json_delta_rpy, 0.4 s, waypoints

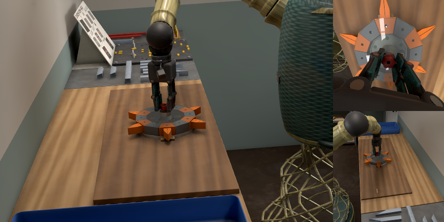R 587 121 100, 0 0 -100, 97 -25 0, 31. Camera 440 1735 704, 8 -93 -36, -100 -6 -6

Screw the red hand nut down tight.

{"arm": {"position": {"x": 0.0, "y": 0.8, "z": -0.2}, "rotation": {"roll": 0.0, "pitch": 0.0, "yaw": -28.4}, "grip": 0.00}}
